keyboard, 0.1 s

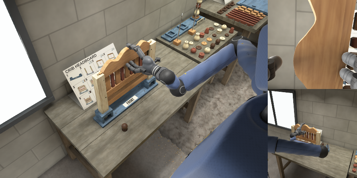R -16 769 956, -71 6 70, 4 100 -4, 103, tips 0 -64 177, 15 61 178, -15 61 178. Base. Camera 1889, 1 74 68, 100 -1 0

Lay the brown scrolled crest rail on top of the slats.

> f4 w1 x3
